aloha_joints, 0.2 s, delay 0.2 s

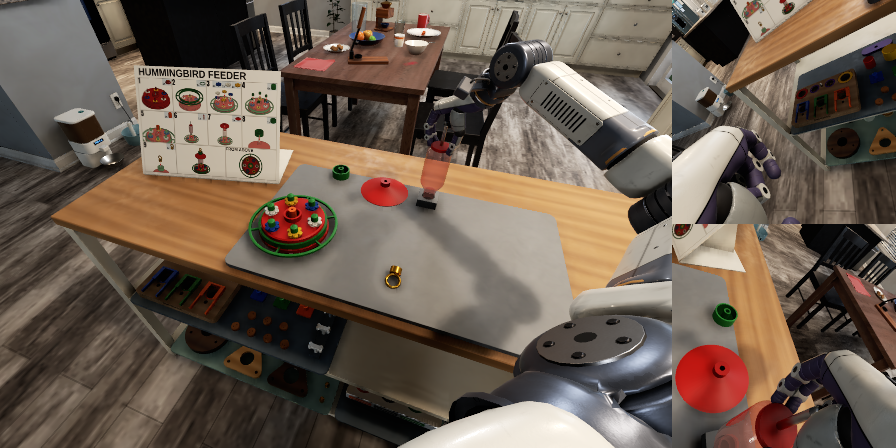R joints 36 82 -19 82 82 -68 -3, 530 -596 185, 1 0 -100, 100 -4 1, 37, tips 15 19 124, 25 70 125, 7 71 125, -10 40 61, -21 40 55. L joints 61 92 -76 126 72 -36 16, 450 340 76, 8 -4 -100, -90 42 -9, 23, tips 17 -20 106, 16 -73 108, 6 -44 74, -10 -40 66, -21 -39 59. Torso joints 650. Base. Head -33 44. Camera 120 -45 546, 61 -39 -69, -54 -84 0
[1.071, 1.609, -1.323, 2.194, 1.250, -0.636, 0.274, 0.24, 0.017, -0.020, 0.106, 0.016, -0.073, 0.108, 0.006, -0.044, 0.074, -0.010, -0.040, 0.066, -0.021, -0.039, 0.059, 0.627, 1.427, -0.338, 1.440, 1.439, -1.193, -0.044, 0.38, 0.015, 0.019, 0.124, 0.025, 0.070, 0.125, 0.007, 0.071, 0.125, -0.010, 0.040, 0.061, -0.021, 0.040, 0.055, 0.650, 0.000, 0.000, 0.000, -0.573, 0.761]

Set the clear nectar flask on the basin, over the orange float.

[1.071, 1.609, -1.324, 2.193, 1.251, -0.635, 0.272, 0.24, 0.017, -0.020, 0.106, 0.016, -0.073, 0.108, 0.006, -0.044, 0.074, -0.010, -0.040, 0.066, -0.021, -0.039, 0.059, 0.877, 1.263, -0.346, 1.418, 1.438, -1.447, -0.268, 0.23, 0.017, 0.040, 0.119, 0.023, 0.059, 0.123, 0.006, 0.059, 0.121, -0.010, 0.041, 0.057, -0.021, 0.040, 0.052, 0.650, 0.000, 0.000, 0.000, -0.572, 0.761]
